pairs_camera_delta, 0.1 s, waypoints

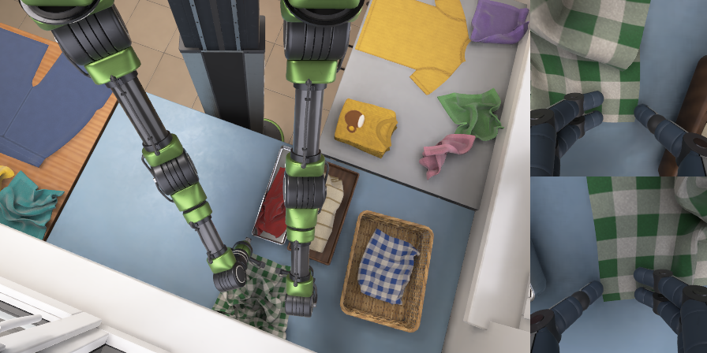R -78 279 1218, -1 24 97, -35 91 -23, 31, tips 0 -25 146, 12 24 146, -12 23 146. L 116 346 1204, -1 23 97, 30 -93 23, 31, tips 0 25 146, 12 -24 146, -12 -23 146. Base. Camera 1268, 1 -23 -97

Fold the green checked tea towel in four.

R: position x=+0 y=+0 z=+2 rotation rx=-0.5 ry=-0.4 rz=+0.1 grip=+1 thumb thumb_x=+0 thumb_y=+0 thumb_z=+0 index index_x=+0 index_y=-1 index_z=+0 middle middle_x=+0 middle_y=+0 middle_z=+0 | L: position x=+0 y=+0 z=+1 rotation rx=-0.7 ry=-0.2 rz=+0.2 grip=+1 thumb thumb_x=+0 thumb_y=+0 thumb_z=+0 index index_x=+0 index_y=+0 index_z=+1 middle middle_x=+0 middle_y=-1 middle_z=+0 | base forward=+0 left=+0 turn_left=+0.0
